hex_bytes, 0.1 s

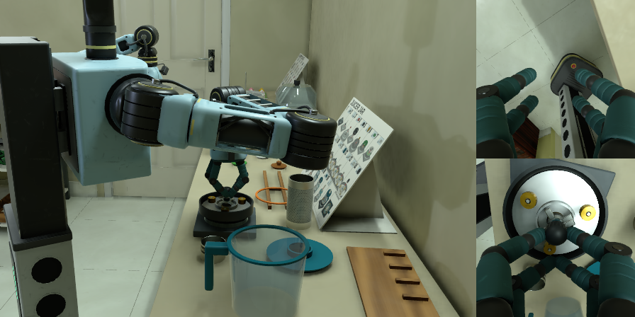R -15 422 1051, 1 100 -5, 98 0 17, 19, tips 18 -17 130, 19 18 131, -19 5 127, -19 -6 127. L -271 306 1442, 1 100 0, 85 -1 -53, 42, tips 18 29 131, 19 -29 131, -19 -29 131, -19 29 131. Base. Camera 521, 1 31 95, 100 -2 0

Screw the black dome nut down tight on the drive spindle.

8027E880881080D99BF7D8008008008008008008008008008008008008008008008008008009E7800800800800800800800800800800800800800800800
